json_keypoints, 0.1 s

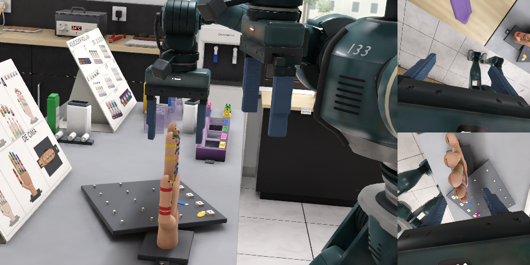R 433 8 209, -1 -1 -100, 96 -29 -1, 76. L 379 340 332, 0 0 -100, 0 -100 0, 110. Base. Camera 619 1072 512, -20 -94 -27, -98 19 7
{"right": {"points": [433.6, 9.0, 329.4, 386.6, 22.2, 209.7, 478.7, -5.5, 209.1]}, "left": {"points": [379.3, 340.3, 451.8, 379.5, 275.2, 331.9, 379.3, 405.2, 331.8]}, "base": [0.0, 0.0, 0.000]}

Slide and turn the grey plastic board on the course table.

{"right": {"points": [435.6, -4.3, 336.4, 388.2, 7.7, 216.7, 481.0, -17.6, 216.1]}, "left": {"points": [379.2, 340.2, 451.9, 379.4, 275.1, 331.9, 379.2, 405.1, 331.8]}, "base": [-0.2, 0.1, 0.000]}
